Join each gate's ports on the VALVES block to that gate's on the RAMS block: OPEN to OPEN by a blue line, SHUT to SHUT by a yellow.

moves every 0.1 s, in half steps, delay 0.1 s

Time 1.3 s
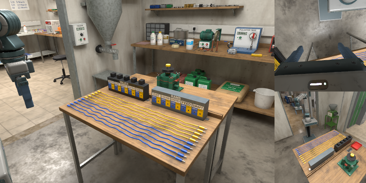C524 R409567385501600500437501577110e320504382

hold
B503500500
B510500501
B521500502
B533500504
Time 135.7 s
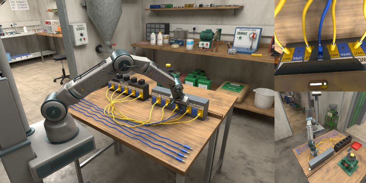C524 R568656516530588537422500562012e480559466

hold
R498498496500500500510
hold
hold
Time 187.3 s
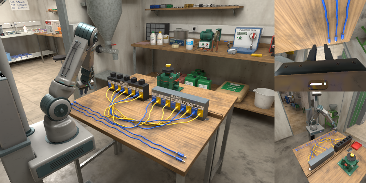C524 R392647571465587535429500430022e434531495

R429538514500486500500
R455524509500492500500
R479510504
hold
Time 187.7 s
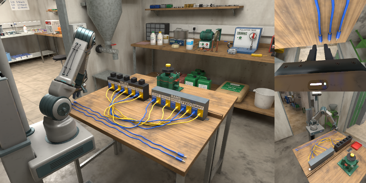C524 R376655574461587531437500423022e428537506

hold
hold
R499520502
R499540502500502500500
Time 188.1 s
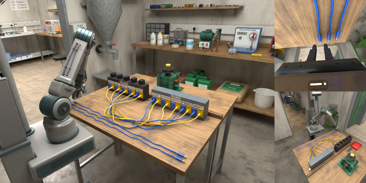C524 R376655574461587532437500423022e428537507

R498548503
R499542502
R500530500
R500520500
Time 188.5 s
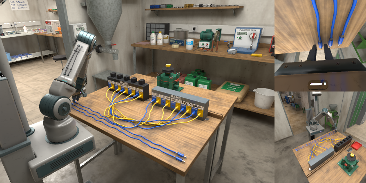C524 R375663575461587532436500423022e429542512

R500508500
hold
hold
R500502500500500500478
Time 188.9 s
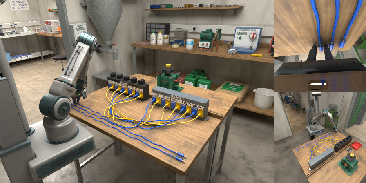C524 R375666575461586532436500423022e429544514

hold
hold
hold
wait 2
R506474494498508499500
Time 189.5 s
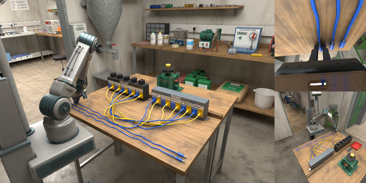C524 R376666575462586533436500423013e429544514

R513448489498518499500
R523432493500528500500
R531440499500534500500
R535458507500538500500
